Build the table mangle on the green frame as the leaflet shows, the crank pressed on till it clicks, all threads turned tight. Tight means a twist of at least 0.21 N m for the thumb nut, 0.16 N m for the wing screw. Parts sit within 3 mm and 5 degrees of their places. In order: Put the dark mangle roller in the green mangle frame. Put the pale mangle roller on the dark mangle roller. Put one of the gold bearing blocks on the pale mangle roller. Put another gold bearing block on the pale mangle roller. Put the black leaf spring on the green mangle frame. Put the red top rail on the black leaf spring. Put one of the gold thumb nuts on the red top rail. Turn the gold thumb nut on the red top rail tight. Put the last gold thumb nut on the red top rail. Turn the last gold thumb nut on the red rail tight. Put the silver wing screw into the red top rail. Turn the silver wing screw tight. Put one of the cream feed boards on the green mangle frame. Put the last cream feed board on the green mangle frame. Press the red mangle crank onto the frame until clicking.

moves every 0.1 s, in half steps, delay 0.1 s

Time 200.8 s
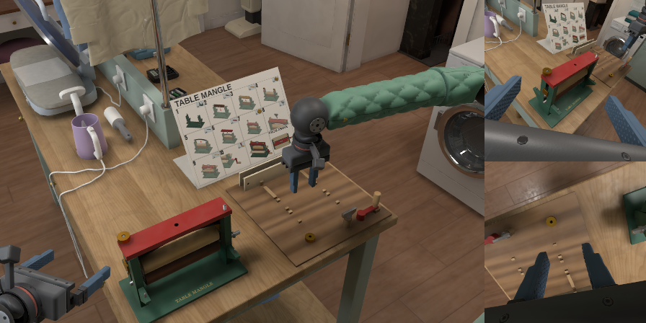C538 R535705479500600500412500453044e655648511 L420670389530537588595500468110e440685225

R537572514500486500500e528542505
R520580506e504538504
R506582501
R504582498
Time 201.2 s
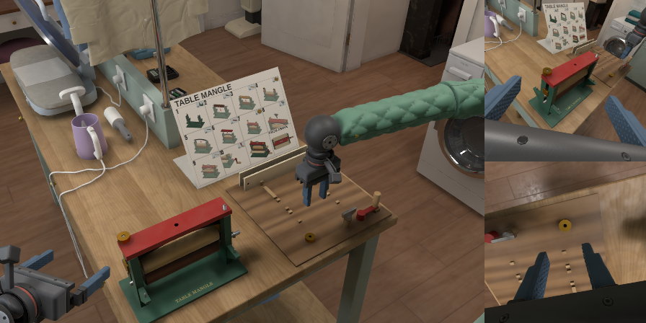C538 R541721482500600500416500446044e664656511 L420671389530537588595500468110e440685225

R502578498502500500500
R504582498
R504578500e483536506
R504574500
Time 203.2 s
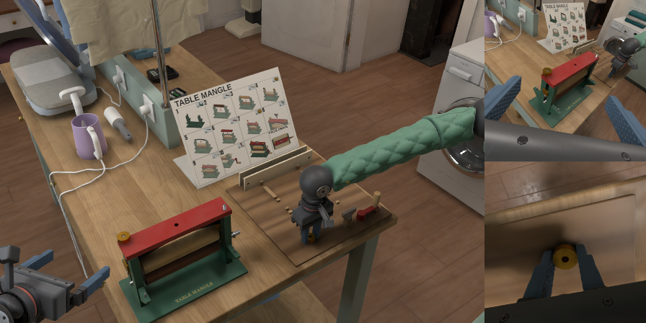C538 R541757482500600500416500445029e661675513 L420670389530537588595500468110e440685225

R502496498
R504488498
R504474500
R502444500e496474500
R502422498e500462500
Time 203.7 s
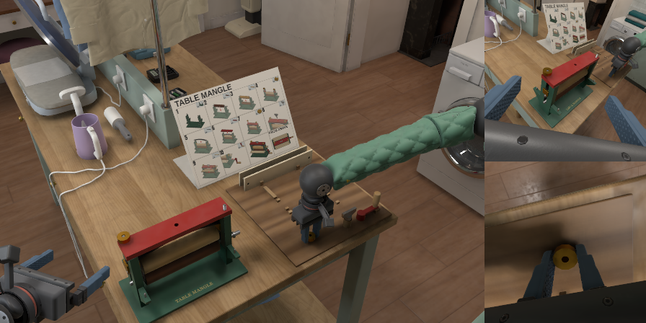C538 R541755482500600500416500445029e661674513 L420670389530537588595500468110e440685225

R502438498e498472500
hold
hold
hold
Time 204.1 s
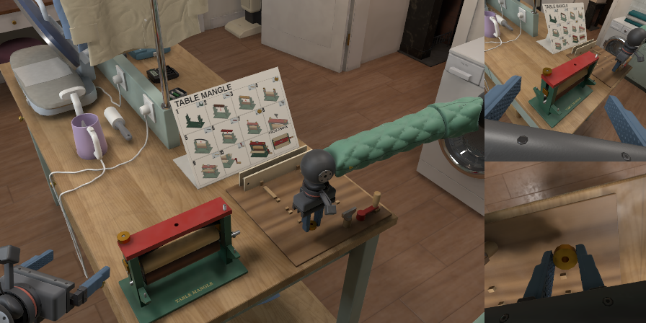C538 R541745482500600500416500445029e662668513 L420671389530537588595500468110e440685225

hold
hold
hold
R502498498
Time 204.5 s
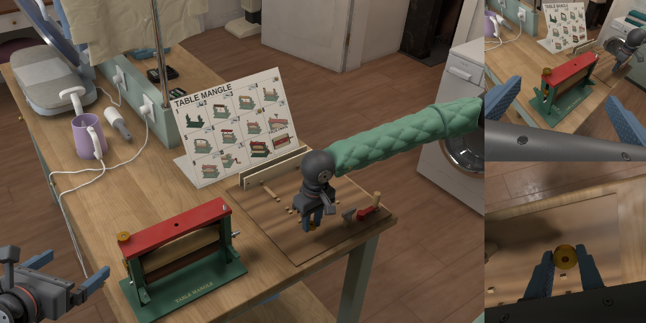C538 R541745482500600500416500445029e662668513 L420670389530537588595500468110e440685225

hold
hold
hold
R484458494500492502500
R465422489500480502500
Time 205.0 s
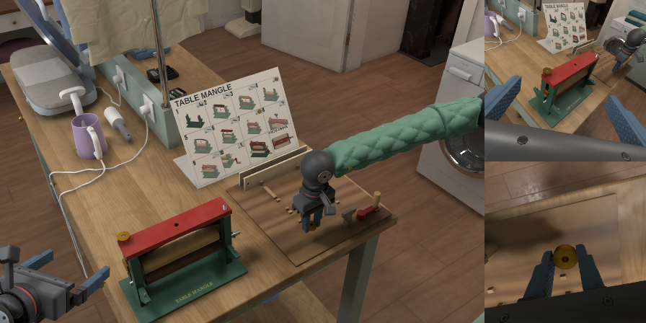C538 R541745482500600500416500445029e662668513 L420670389530537588595500468110e440685225

R444416480500470500500
R432432477500464500500e413468502
R424442475500460500500e411472501
R424444477500460500500e412478499
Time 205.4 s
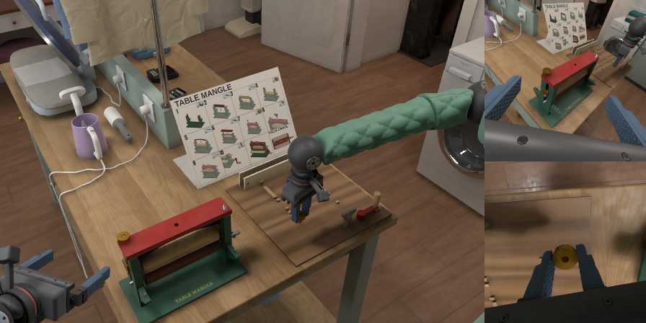C538 R530731478500600500428500430029e651662513 L420670389530537588595500468110e440685225

R428448475500462500500e410478495
R428448475500460502500
R428448475500462502500
R426446475500462500500
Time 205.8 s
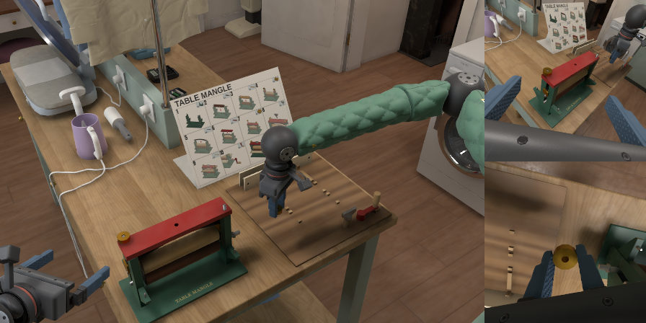C538 R514720473500600500452500413029e634656512 L420671390530537588595500468110e440686225

R426446475500460500500
R424448475500460500500e411480481
R426448475502462502500
R428450475502462502500
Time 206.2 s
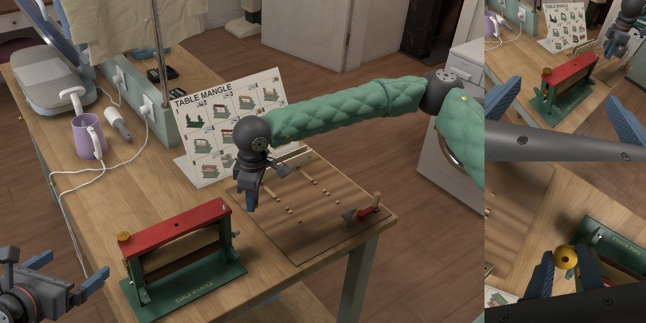C538 R498709468501600500478500402029e618652509 L420670389530537588595500468110e440685225

R438464478500466502500
R449480483500472500500
R473494489500484500500
R492496495
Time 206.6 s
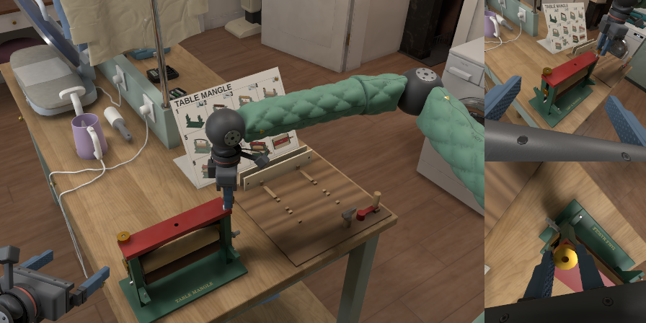C538 R484702463500600500502500400029e604649505 L420670389530537588595500468110e440685225

hold
hold
hold
hold
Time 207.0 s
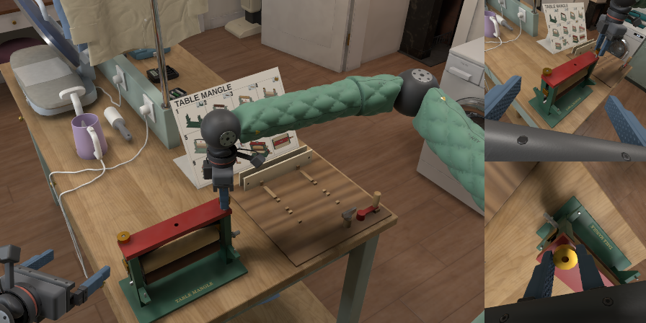C538 R483702463500600500505500400029e603649504 L420670389530537588595500468110e440685225

R502504500
R502512500
R504518500
R504518500
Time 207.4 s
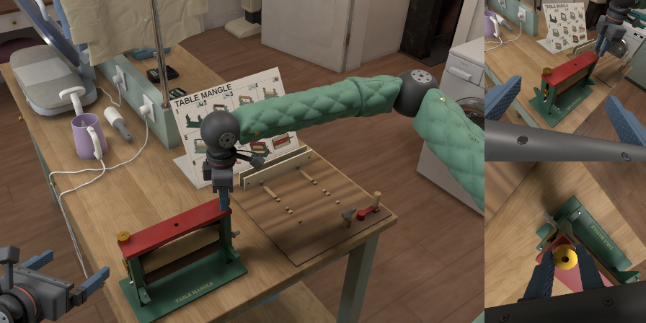C538 R482704463500600500505500400029e602650504 L420670389530537588595500468110e440685225

hold
R502502498
hold
hold
R504502498500544500500e486496495
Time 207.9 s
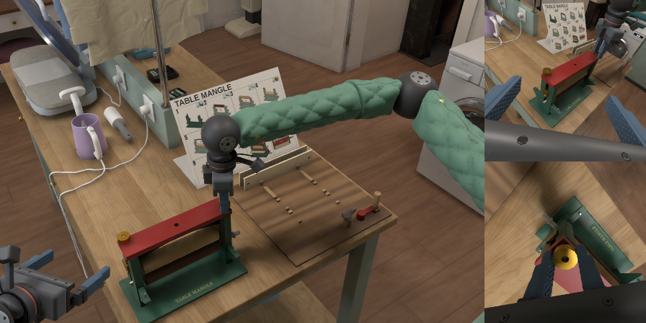C538 R482706463500600500505500400029e602651505 L420670389530537588595500468110e440685225

R504502498500588500500
R504502498500608500500e489486493
R504502498500610500500
R504502498500608500500e489484493
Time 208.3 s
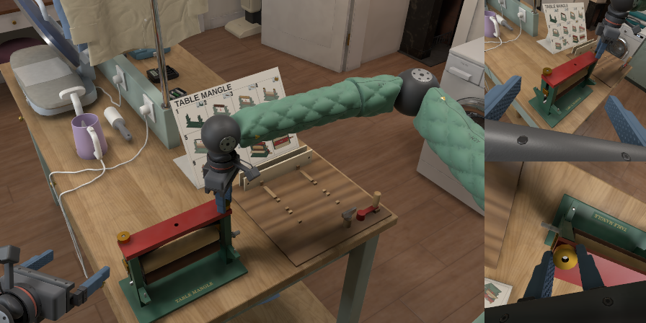C538 R482706463500600500457500410029e603648504 L420670389530537588595500468110e440685225

R504502498500610500500
R502502498500610500500
R502502498500610500500e487482491
R502502498500612500500
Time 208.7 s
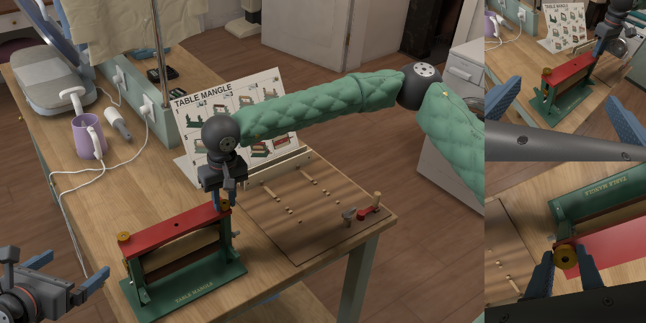C538 R482706463500600500406500466029e603644503 L420670389530537588595500468110e440685225

R504502498500612500500
R504502498500612500500e489480491
R504502498500612500500
R502502498500612500500
